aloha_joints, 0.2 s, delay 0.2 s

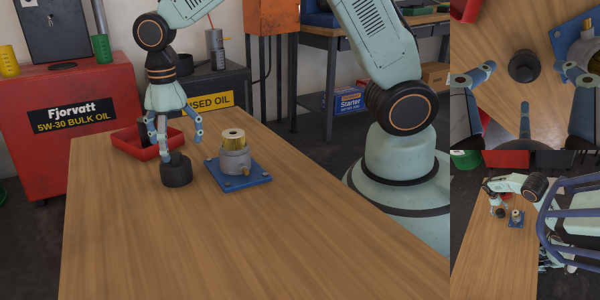R joints 28 14 97 6 59 -151, 416 -216 97, 1 -1 -100, -51 86 -1, 105, tips 0 -61 147, 52 30 147, -53 30 147. Torso joints 183. Base. Camera 575 506 427, -33 -83 -44, -91 41 -8
[0.480, 0.246, 1.702, 0.098, 1.022, -2.631, 0.74, 0.000, -0.061, 0.147, 0.052, 0.030, 0.147, -0.053, 0.030, 0.147, 0.183, 0.000, 0.000, 0.000]

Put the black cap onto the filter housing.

[0.469, 0.313, 1.764, 0.105, 0.893, -2.635, 0.52, 0.000, -0.047, 0.147, 0.037, 0.021, 0.147, -0.036, 0.021, 0.147, 0.182, 0.000, 0.000, 0.000]
